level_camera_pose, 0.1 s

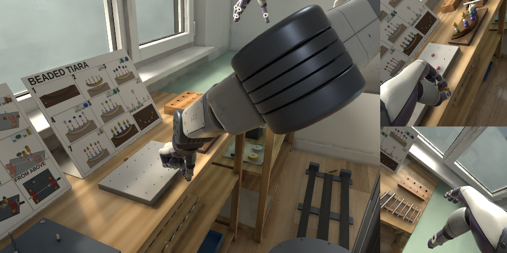R 226 119 1152, 0 100 0, -89 0 45, 96, tips 15 -12 123, 21 106 124, 4 106 125, -13 107 122, -28 104 102. L -14 449 637, 9 99 5, 47 0 -88, 1, tips 15 -35 124, 16 -59 126, 6 -44 70, -10 -40 63, -21 -40 56. Base. Camera 475, 0 44 90, 100 1 0
R557530538500600500411500545096t500500500i500500500m500500500r500500500l500500500 L497612409509599505547500412001t500500500i500500500m500500500r500500500l500500500 B500500500

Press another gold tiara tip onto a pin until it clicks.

L496608410509599505548500412000t500497499i500502500
